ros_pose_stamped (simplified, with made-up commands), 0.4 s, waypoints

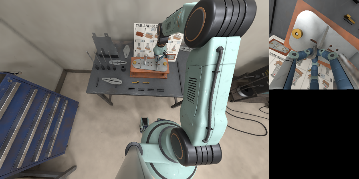R 550 50 896, 0 -6 -100, 0 100 -6, 3, tips 0 -12 147, 6 6 145, -7 6 145. Base. Camera 29 213 1501, 37 2 -93, 5 -100 0
pose: {position: {x: 0.5503, y: 0.0495, z: 0.8964}, orientation: {x: -0.002, y: 0.999, z: -0.032, w: 0.001}}
gripper: {position: 0.0031}
thumb: {thumb_x: 0.0000, thumb_y: -0.0119, thumb_z: 0.1468}
index: {index_x: 0.0057, index_y: 0.0057, index_z: 0.1453}
middle: {middle_x: -0.0065, middle_y: 0.0057, middle_z: 0.1445}
base: {forward: 0.0000, left: 0.0000, turn_left: 0.000}

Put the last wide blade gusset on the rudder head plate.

pose: {position: {x: 0.5510, y: 0.0497, z: 0.8861}, orientation: {x: -0.004, y: 0.999, z: -0.051, w: 0.014}}
gripper: {position: 0.0000}
thumb: {thumb_x: 0.0000, thumb_y: -0.0013, thumb_z: 0.1417}
index: {index_x: -0.0030, index_y: -0.0016, index_z: 0.1394}
middle: {middle_x: 0.0013, middle_y: -0.0005, middle_z: 0.1395}
base: {forward: 0.0002, left: -0.0002, turn_left: 0.000}
